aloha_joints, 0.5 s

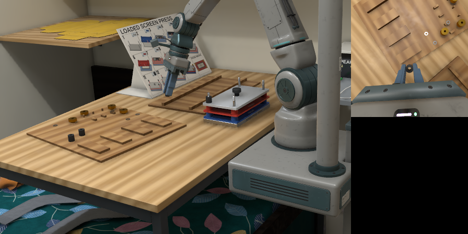R joints 19 20 9 114 24 40 -82, 542 -26 951, 21 27 -94, 81 -59 1, 18. Torso joints 481. Base. Camera -539 1342 1461, 58 -75 -33, -80 -59 -7
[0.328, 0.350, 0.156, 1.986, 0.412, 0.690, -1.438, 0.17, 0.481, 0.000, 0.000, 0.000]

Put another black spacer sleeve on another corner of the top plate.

[0.585, 0.109, 0.173, 2.225, 0.405, 0.931, -2.068, 0.00, 0.481, 0.000, 0.000, 0.000]
